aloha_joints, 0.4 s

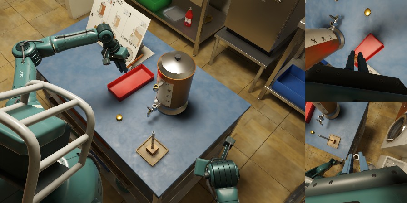R joints 90 65 -65 120 -85 87 18, 432 -221 321, 34 26 -90, 62 -78 0, 18. L joints 91 67 -88 88 100 -77 47, 517 367 206, 19 -24 -95, -41 86 -30, 11. Torso joints 493. Base. Camera 75 -329 1120, 39 43 -82, 77 -64 3
[1.589, 1.169, -1.544, 1.537, 1.738, -1.342, 0.812, 0.10, 1.564, 1.131, -1.131, 2.103, -1.491, 1.526, 0.318, 0.16, 0.493, 0.000, 0.000, 0.000]

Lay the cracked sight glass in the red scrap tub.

[1.519, 1.208, -1.620, 1.633, 1.470, -1.214, 0.612, 0.07, 1.565, 1.130, -1.130, 2.102, -1.490, 1.527, 0.318, 0.13, 0.493, 0.000, 0.000, 0.000]
